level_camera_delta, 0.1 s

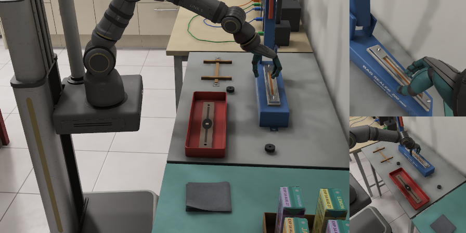R 265 633 1269, 0 100 3, 100 0 -6, 38, tips 13 14 105, 17 65 106, 4 64 106. Base. Camera 729, -2 52 85, 100 4 0

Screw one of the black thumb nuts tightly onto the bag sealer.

R445504529499495500501t500500499i500499500m500500500 B500500500
